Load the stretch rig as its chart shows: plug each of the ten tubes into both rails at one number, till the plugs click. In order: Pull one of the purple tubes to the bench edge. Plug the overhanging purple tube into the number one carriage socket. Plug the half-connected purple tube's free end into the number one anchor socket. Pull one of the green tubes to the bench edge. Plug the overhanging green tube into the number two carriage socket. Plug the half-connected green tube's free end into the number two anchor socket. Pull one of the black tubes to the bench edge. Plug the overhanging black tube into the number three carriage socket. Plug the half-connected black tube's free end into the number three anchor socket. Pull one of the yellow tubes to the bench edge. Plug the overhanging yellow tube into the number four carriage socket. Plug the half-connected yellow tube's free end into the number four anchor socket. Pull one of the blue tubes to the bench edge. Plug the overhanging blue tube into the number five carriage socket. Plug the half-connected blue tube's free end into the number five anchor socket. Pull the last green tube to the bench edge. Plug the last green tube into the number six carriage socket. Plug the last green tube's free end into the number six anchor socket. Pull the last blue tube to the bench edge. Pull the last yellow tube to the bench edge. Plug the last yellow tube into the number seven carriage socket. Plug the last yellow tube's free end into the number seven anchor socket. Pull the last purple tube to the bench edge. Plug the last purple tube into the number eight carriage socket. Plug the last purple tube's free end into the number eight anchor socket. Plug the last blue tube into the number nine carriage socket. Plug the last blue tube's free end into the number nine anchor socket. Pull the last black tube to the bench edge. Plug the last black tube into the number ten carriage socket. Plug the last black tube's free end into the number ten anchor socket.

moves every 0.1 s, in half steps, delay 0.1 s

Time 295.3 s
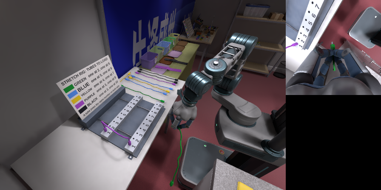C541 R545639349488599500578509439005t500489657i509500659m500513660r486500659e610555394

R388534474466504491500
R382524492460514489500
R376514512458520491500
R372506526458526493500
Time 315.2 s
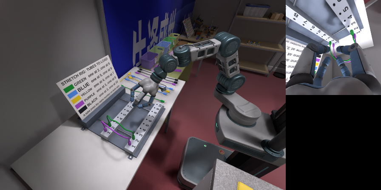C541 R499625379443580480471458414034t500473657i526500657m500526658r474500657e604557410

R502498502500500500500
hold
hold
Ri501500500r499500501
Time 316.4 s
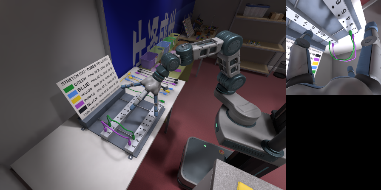C541 R499625379443580479471457414160t500408658i618500643m500591659r381500643e604557410

R502500502t500506500m500495500
R508504512500500498500t500512500m500488500
R518510528502500496500t500511500
R537518557504502494500t500510499m500490499
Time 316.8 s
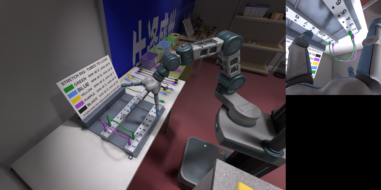C541 R500625380444580479471458414156t500413658i624500638m500588658r376500638e605557410

R553526579504502492500t500511499m500490499
R564528593506502490500t500511500m500490500
R566532599506502488500t500512500m500489500
R568534599506502486500t500513500m500488500
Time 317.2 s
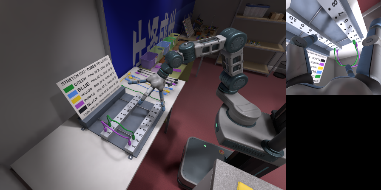C541 R510630395448583483468462413128t500427657i624500638m500575658r376500638e612555416

R568534601506502486500t500512500m500489500
R568532601506502488500t500512500m500489500
R568532601506504488500t500512500m500489500
R568532599508504488500t500512500m500489500
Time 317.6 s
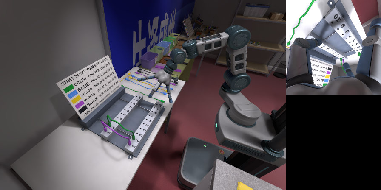C541 R526638418455589487463469412096t500445657i624500638m500560658r376500638e622553424

R566534599508504488500t500512490m500488500e526510528
R566534599506502488500t500512480m500488493
R570532601506502488500t500513473m500487484
R568532601508504488500t500511480m500488477
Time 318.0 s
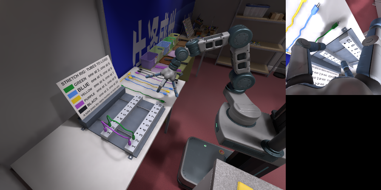C541 R541645439463593492459476412065t500462643i624500638m500545654r376500638e628554429

R566534599508504488500t500510489m500488476
R568534599506504488500t500509497m500489484
R568534599506504488500t500506499m500490491
R566532599508504488500t500504500m500491497
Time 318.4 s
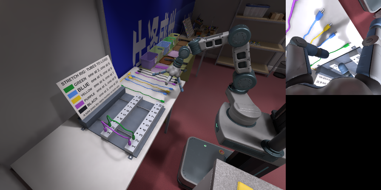C541 R553651457470595497456483412039t500473628i624500638m500532631r376500638e631555434

R566532599508502488500t500503499m500499497
R568534601508502488500t500504497i497500503m500497496r503500502
R568534599508504488500t500501499i499500500m500498499r501500500
R564532595508504490500t500501499i498500502m500494498r503500502e509524538
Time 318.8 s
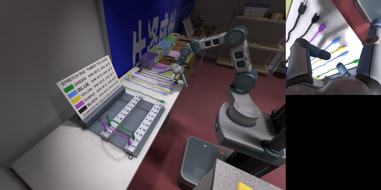C541 R569659481479598503453492412027t500479626i623500639m500525626r378500639e633559444

R558528587508504490500t500502499i495500504m500493497r506500505e507526536
R545522565506504492500t500498502i502500498m500500502r499500499
R529514542504502494500i503500497
R512506518r496500497
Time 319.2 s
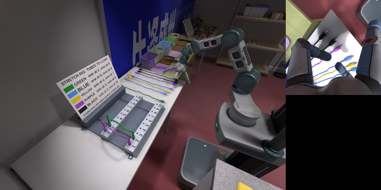C541 R580664496485599506451498413021t500480626i620500642m500520624r381500642e634563449

R504502506
Rr498500499
hold
hold
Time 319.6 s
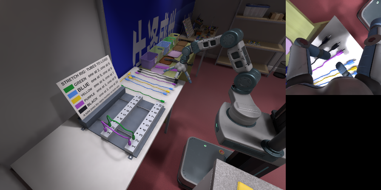C541 R582665499486599507451500413027t500477628i624500638m500523627r377500639e634564450

R514518492
R528540486
R532558483
R524564488500498500500
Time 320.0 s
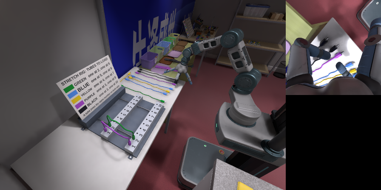C541 R584669497486599507451500413027t500477628i624500638m500523627r376500638e635564450

R512556492
R504542500
R494526504
R484514508
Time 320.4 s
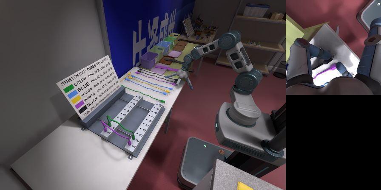C541 R587681496486599507452500412027t500477628i624500638m500523627r376500638e632568453

R476506512
R476502512
R484500508
hold
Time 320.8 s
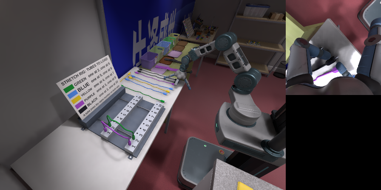C541 R583683498486599507452500412027t500477628i624500638m500523627r376500638e630570455

hold
hold
Rt500505500m500495500
hold
Rt500505500m500495500
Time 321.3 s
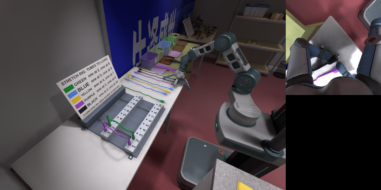C541 R583682498486599507452500412022t500480628i624500638m500521627r376500638e629570455

Rt500505500m500495500
Rt500505500m500495500
Rt500505500m500495500
Rm500498500
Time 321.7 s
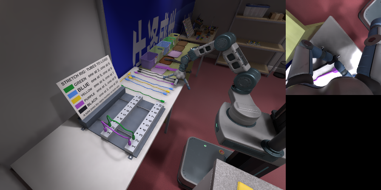C541 R583682498486599507452500412011t500485628i624500638m500516627r376500638e629570455

Rt500501498i499500501m500498498r501500501
Rt500501497i495500504m500497496r503500503
Rt500503497i494500505m500496496r505500504
Rt500503499i494500505m500496498r505500504
